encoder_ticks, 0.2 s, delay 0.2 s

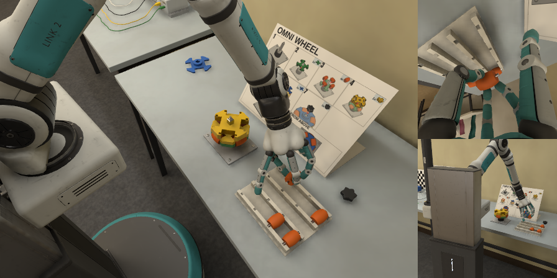R joints 26 39 110 -59 35 118, 484 -344 100, -7 -51 -86, -2 -86 51, 29, tips 0 -22 146, 96 -31 142, 13 19 147, -13 18 146, -98 -32 140. Torso joints 732. Base. Camera 91 -487 711, 40 49 -77, 73 -68 -5
2344,2497,3304,1374,2444,3387,29,0,-22,146,96,-31,142,13,19,147,-13,18,146,-98,-32,140,732,0,0,2048

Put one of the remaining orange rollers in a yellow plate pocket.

2206,2365,3458,1325,2447,3411,15,0,-13,142,100,-33,140,9,12,143,-10,13,143,-91,-30,145,732,0,0,2048
